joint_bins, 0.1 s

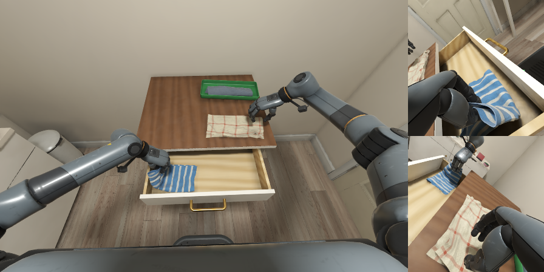R joints 49 50 -55 44 -60 71 83, 626 -273 873, 2 4 -100, 14 99 4, 36, tips 17 20 123, 26 73 124, 6 73 124, -15 73 121. L joints 18 58 -46 112 76 -58 -50, 429 174 780, 0 10 -99, -1 99 10, 0, tips 14 -38 124, 24 -50 125, 6 -50 126, -13 -48 121. Torso joints 695. Base. Head -2 54. Camera 123 -2 1440, 59 -2 -81, -3 -100 0

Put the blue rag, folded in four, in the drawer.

128 128 128 128 128 128 128 95 128 128 128 128 128 128 128 128 128 128 128 128 132 123 121 128 116 124 139 0 128 128 128 128 128 128 128 128 128 128 128 128 128 128 128 128 128 128
